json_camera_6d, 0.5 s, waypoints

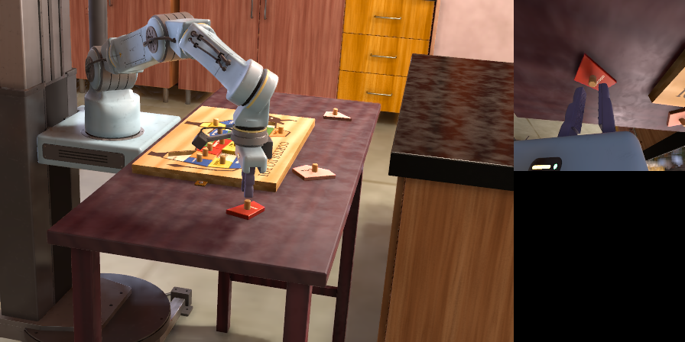R -20 28 1431, -6 94 35, -17 -35 92, 20. Base. Camera 575, 5 -94 -35
{"arm": {"position": [-0.020, 0.028, 1.431], "rotation": [-0.983, 0.007, -0.181, -0.172, -0.352, 0.920], "gripper": 0.020}, "base": [0.000, 0.000, 0.000]}

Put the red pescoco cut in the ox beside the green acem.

{"arm": {"position": [-0.021, 0.054, 1.436], "rotation": [-0.983, 0.006, -0.181, -0.172, -0.352, 0.920], "gripper": 0.020}, "base": [0.000, 0.000, 0.000]}
